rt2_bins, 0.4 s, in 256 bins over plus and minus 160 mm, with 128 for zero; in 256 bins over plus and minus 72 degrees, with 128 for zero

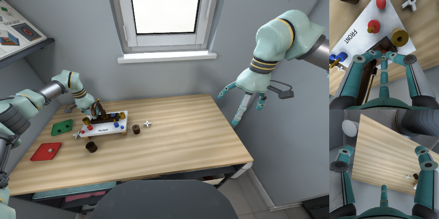R 439 -282 321, 0 0 -100, 0 100 0, 142, tips 0 -82 147, 71 41 147, -71 41 147. L 606 411 111, 1 -6 -100, 0 100 -6, 12, tips 0 13 146, 12 -7 146, -13 -7 147. Base. Camera 109 -1 627, 72 -1 -69, -1 -100 0

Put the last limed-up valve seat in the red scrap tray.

0 128 128 128 128 128 128 0 128 128 128 128 128 128 128 128 128 111 154 145 128 128 135 255 128 125 127 125 130 127 132 130 126 128 128 128
